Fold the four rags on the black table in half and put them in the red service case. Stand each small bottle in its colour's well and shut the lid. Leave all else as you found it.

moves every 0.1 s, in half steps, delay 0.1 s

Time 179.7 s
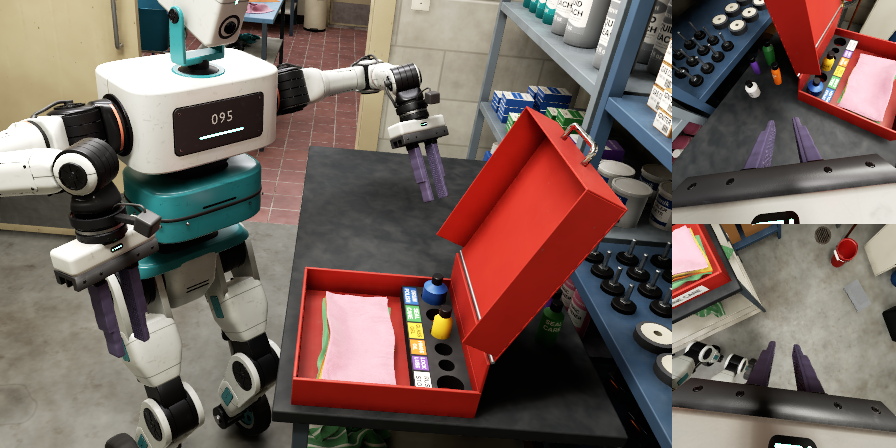C531 R442655411514598490443500418032e360607431 L570654539534581453418500442032e534620642

L533512487
L551520480500498500500
L561524477500496500500
L567526475
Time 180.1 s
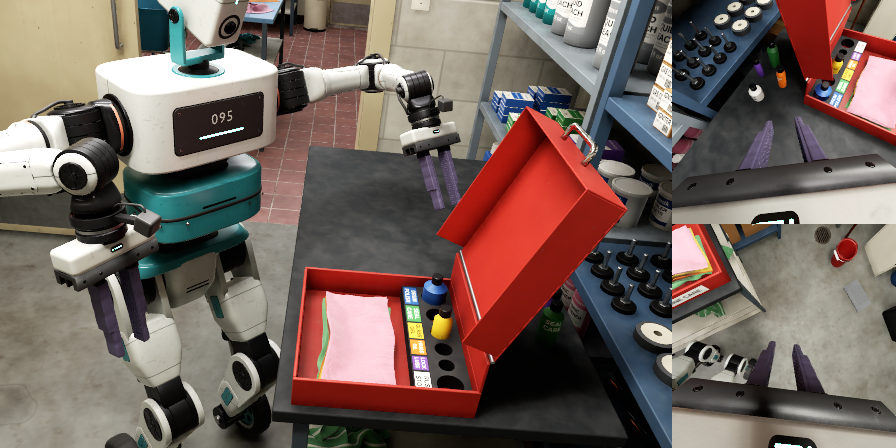C531 R442655411514598490443500418032e360607431 L579657535534582453419500442040e537618639

L569526475500498500500
L567526475500496500500
L567526475
L567526475
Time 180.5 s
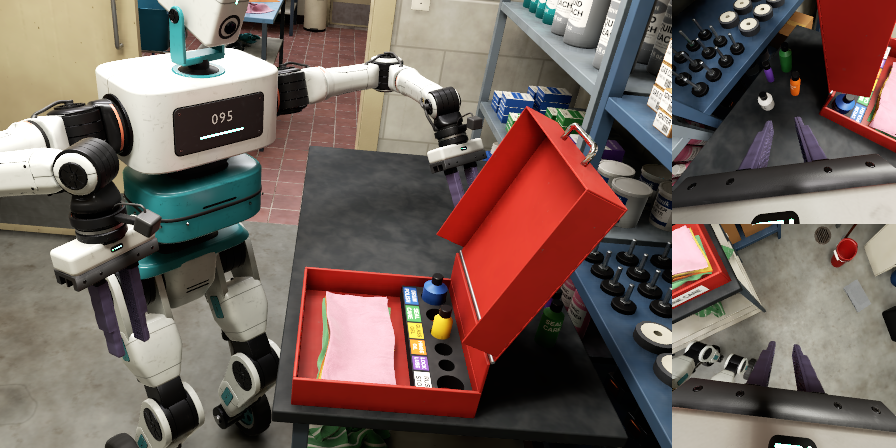C531 R442655411514598490443499418032e360607431 L594663530534582454420500440040e544614632

L567526473500496500500
L569524473
L565524475
L553520480500498498500e520486461
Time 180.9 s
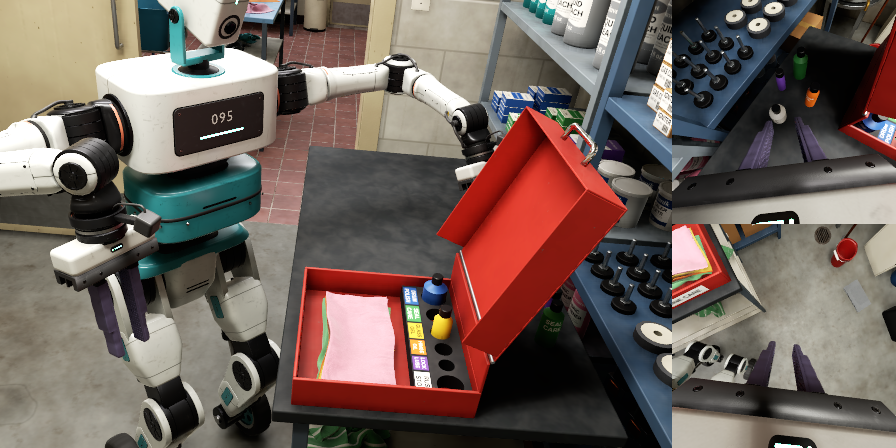C531 R442655411514598490443499418032e360607431 L609669524535582455421500438040e550611622

L539514486e513488473
L520504493498498498500
hold
hold
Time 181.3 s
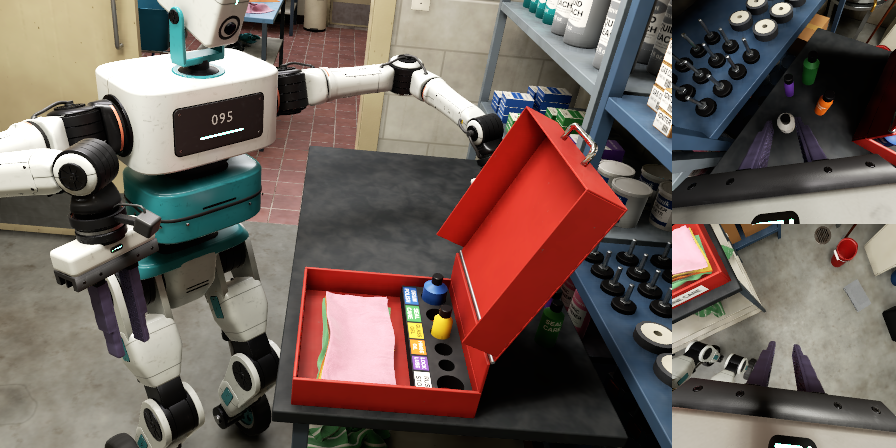C531 R442655411514598490443500418032e360607431 L616672521536582455422500438040e554610616

hold
L502504496
L504510494
L506516490
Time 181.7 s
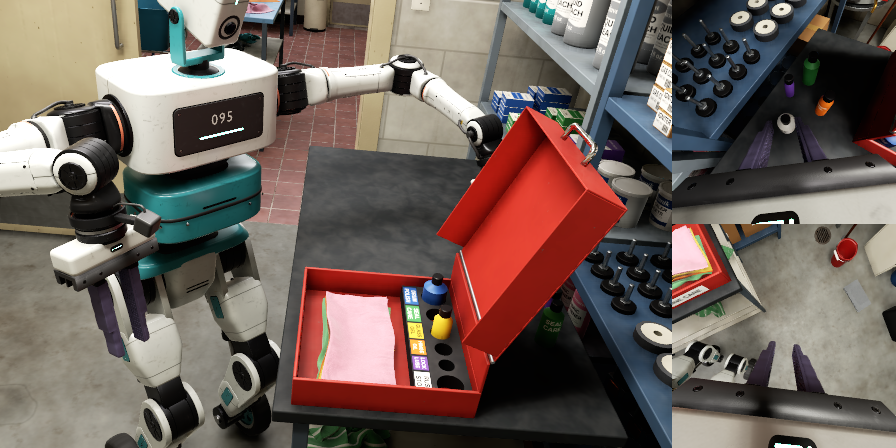C531 R442655411514598490443500418032e360607431 L616672521536582455422500437040e554610616

L509520486
L511522486
L511522486
L511522486
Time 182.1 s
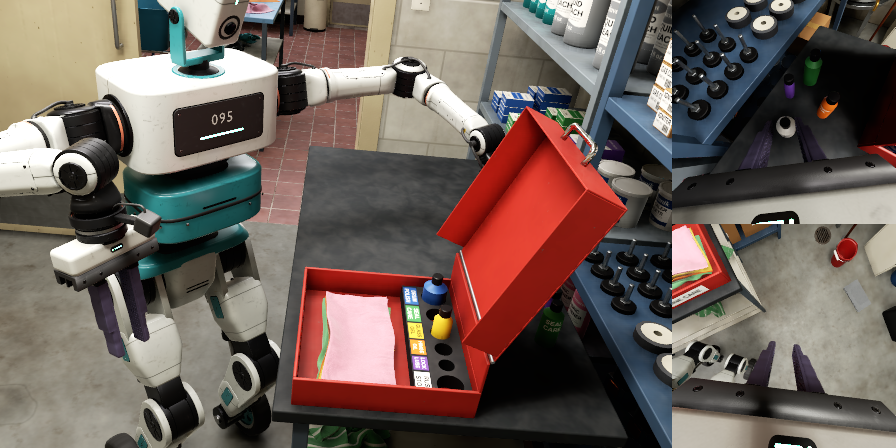C531 R442655411514598490443500418032e360607431 L618677518536582455422500437040e555610612

L509522486
L508518488
L504512492
L502506496
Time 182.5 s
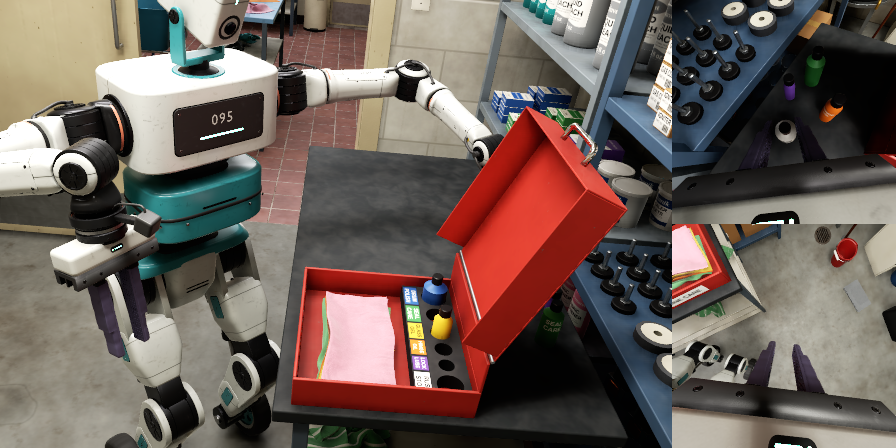C531 R442655411514598490443500418032e360607431 L620681515536582455422500438040e557611608

hold
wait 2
L500498502500500500494
hold
L500500500
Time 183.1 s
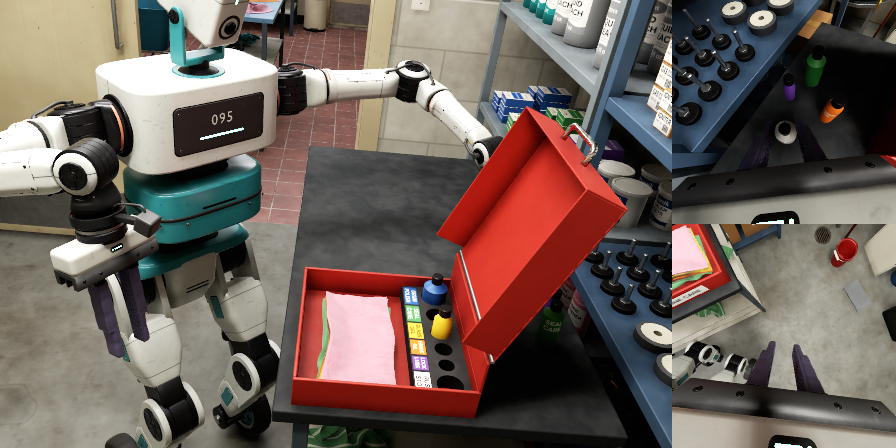C531 R442655411514598490443500418032e360607431 L620681515536582455422500437040e557611608

hold
L500500500500500500494
L500500500500500500494
L500500500500500500494
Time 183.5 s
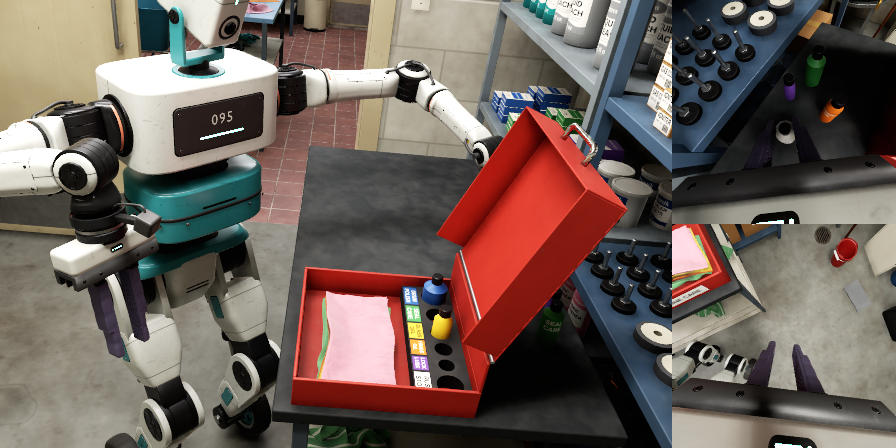C531 R442655411514598490443500418032e360607431 L620681515536582455422500437031e557611608

L500500500500500500494
L500500500500500500494
L500500500500500500494
hold
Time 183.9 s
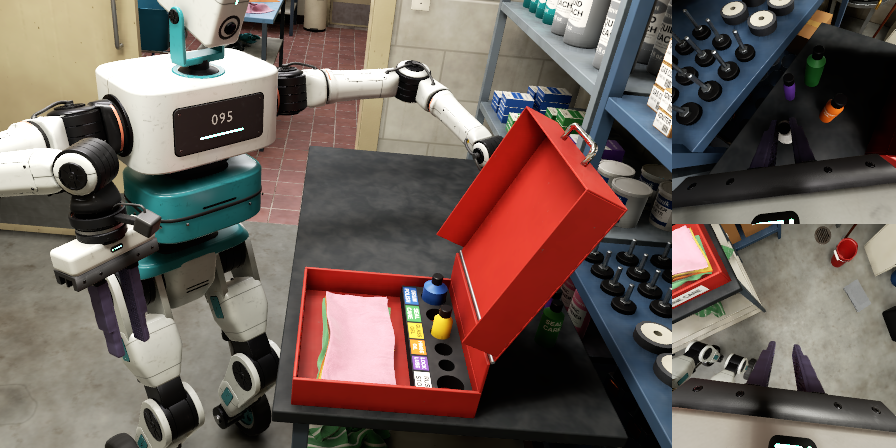C531 R442655411514598490443500418032e360607431 L620681515536582455422500438021e557611608

L500500500500500500494
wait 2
L500490500
L500478500
L496468502500504500500
L492466506500510500500
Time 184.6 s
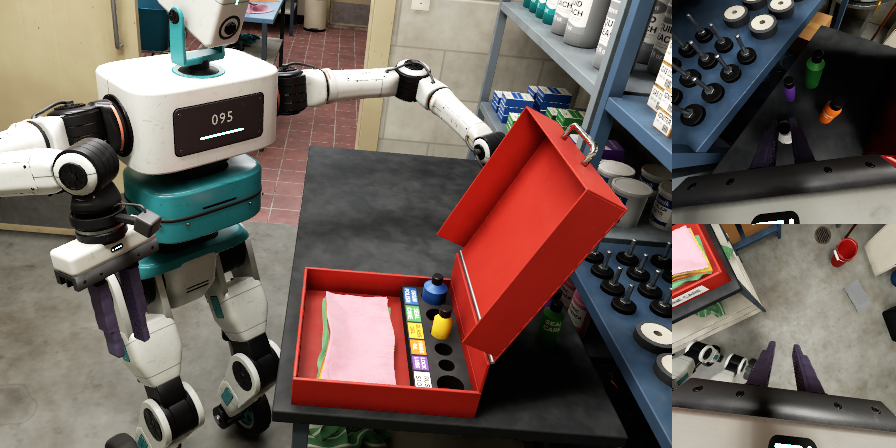C531 R442655411514598490443500418032e360607431 L620678515536582455422500438021e557610608

L488470509500518500500
L482476511500524500500
L479478513500526500500
L479478513500526502500
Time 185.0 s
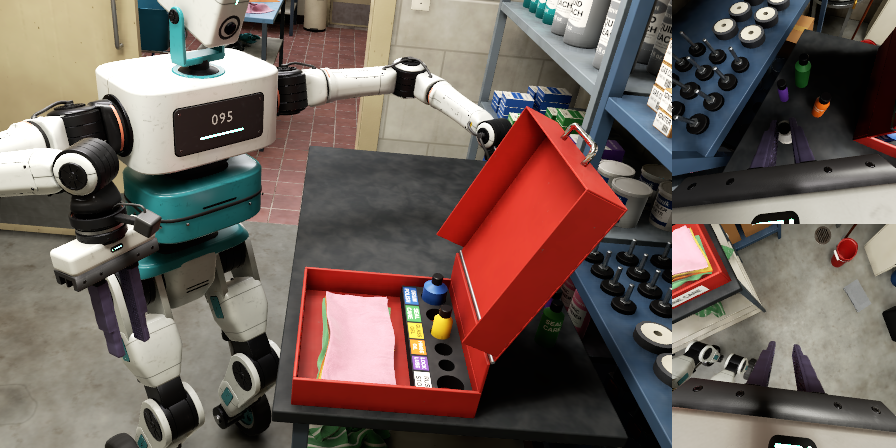C531 R442655411514598490443500418032e360607431 L617672517529582450413500450021e555610612

L477480513500526502500
L472482511500524500500
L456484508500520500500
L438486501500516500500
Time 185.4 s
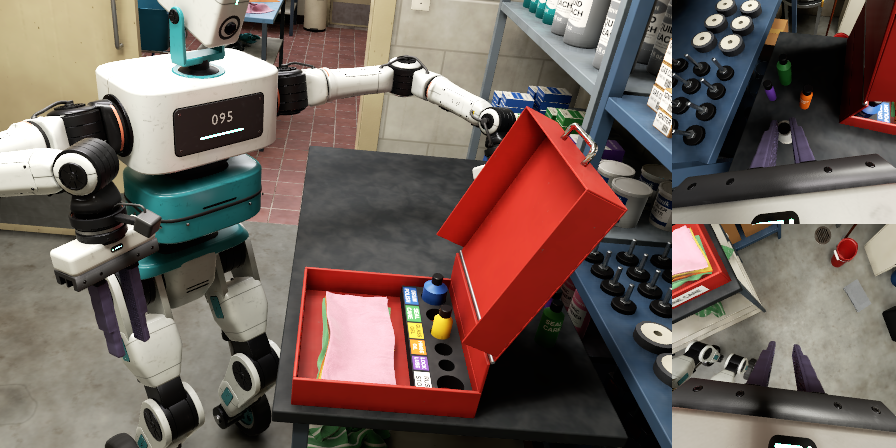C531 R442655411514598490443500418032e360607431 L611668520519582446406500467021e554610616

L428490499500514500500
L424490499500514500500
L424490499500514500500
L424490499500514502500
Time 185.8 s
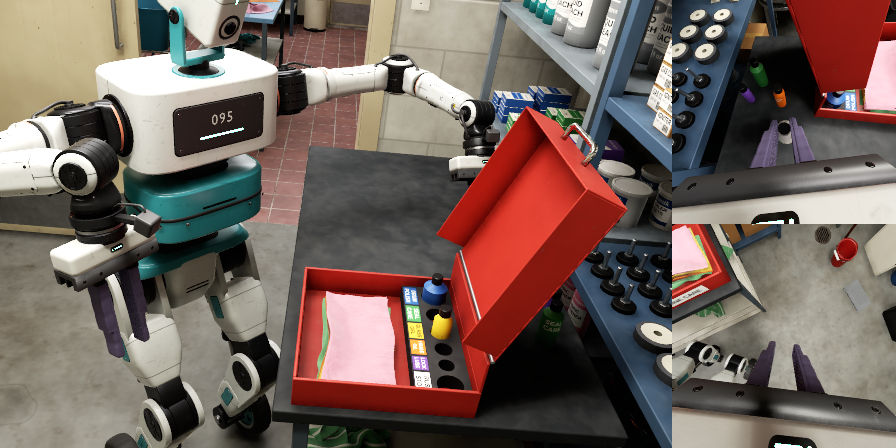C531 R442655411514598490443500418032e360607431 L595665520513582444403501478021e550612623

L424492499500514502500
L424492499500514502500
L424490497500512500500
L424492495500512500500
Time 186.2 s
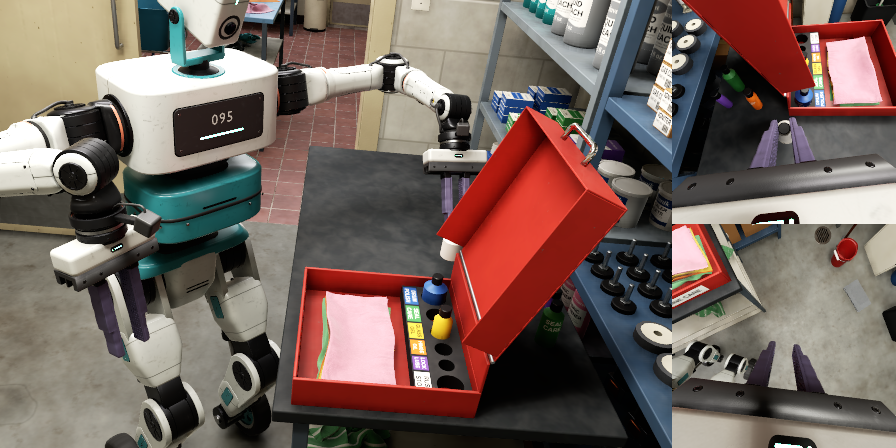C531 R442655411514598490443500418032e360607431 L578663520507582443401500488021e547613628

L427494485500512502500
L431496475500510502500
L431498467500508500500
L435500463500506500500
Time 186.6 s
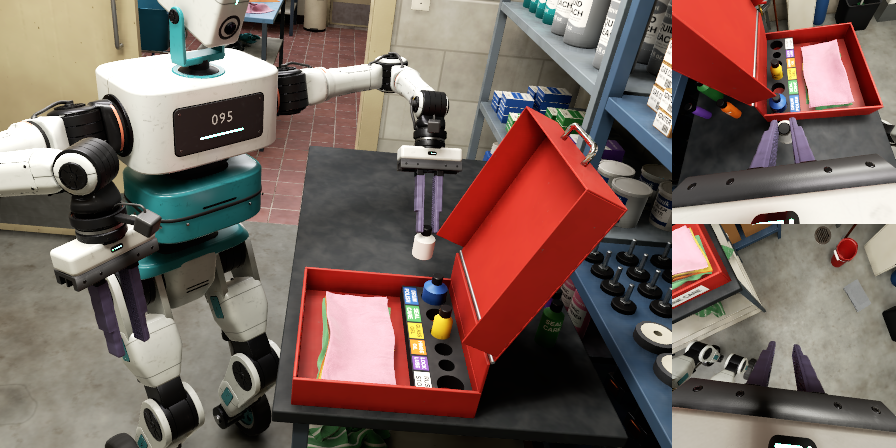C531 R442655411514598490443500418032e360607431 L562662516503582443400500495021e546613629

L450500454500502502500e524480459
L466500443500496502500e530470445
L481500433500492500500e535476433
L491500428500488500500e533478425
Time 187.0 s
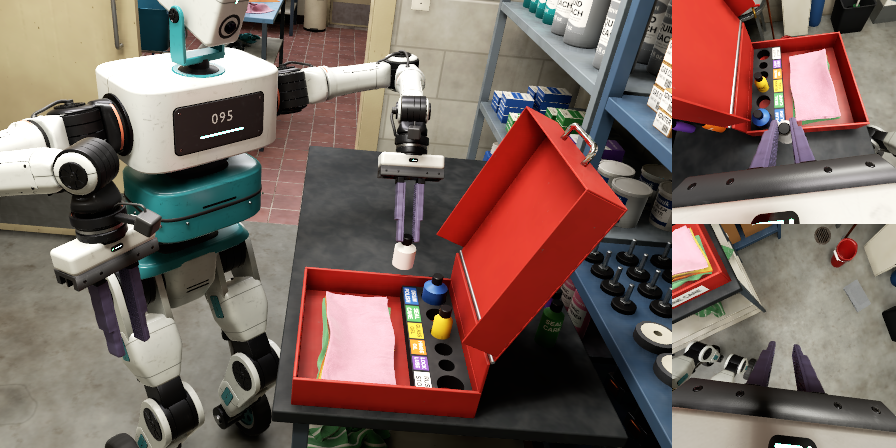C531 R442655411514598490443499418032e360606431 L552662504503582443400500495021e552609620

L495500428498486500500
L499498430498486500500
L499498438500482500500
L498500446500478500500
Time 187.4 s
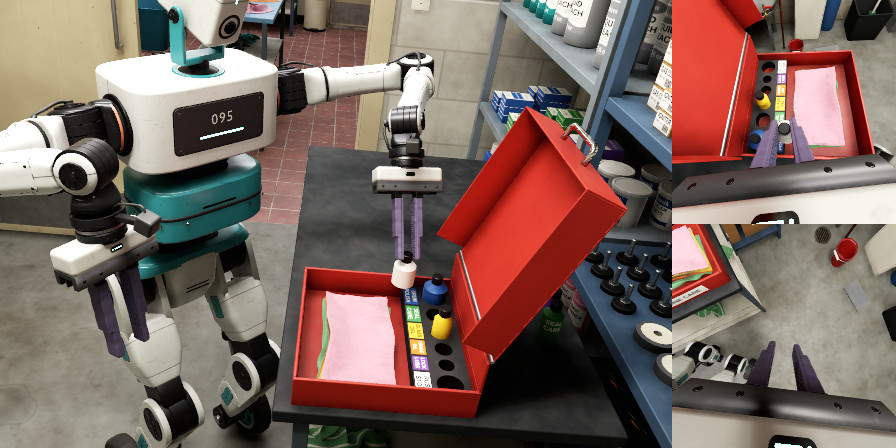C531 R442655411514598490443499418032e360607431 L551662488509582444401499484021e558604603

L498500450498474500500
L498500454498474500500
L498500456500474500500
L498500454500474500500
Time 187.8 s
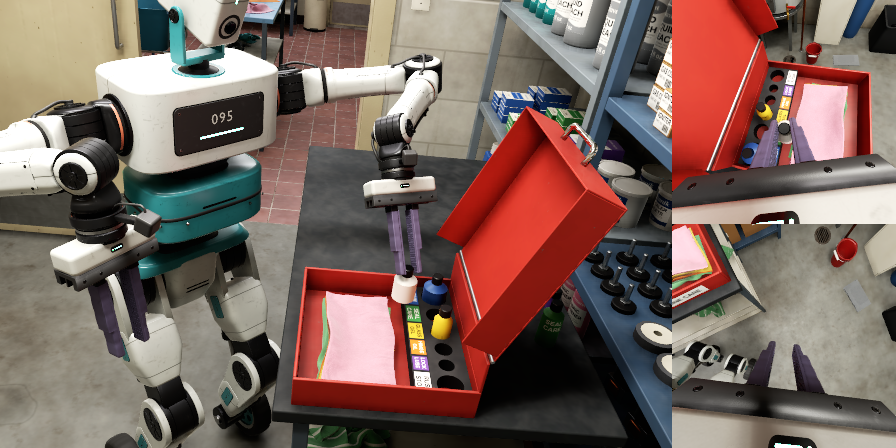C531 R442655411514598489443499418032e360607431 L550663477519582446406500466021e560601587

L500500454500474500500e493484428
L504500452500474500500e489482429
L506500452500474500500
L506502452500474498500
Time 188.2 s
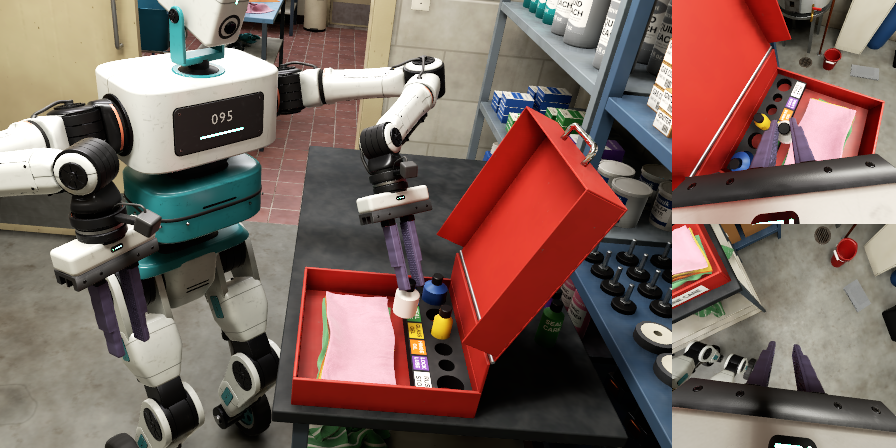C531 R442655411514598489443499418032e360607431 L551663467530582452415500447021e559598571

L504502452498474498500
L504502452498476500500
L506500452500476500500
L506500452500474500500
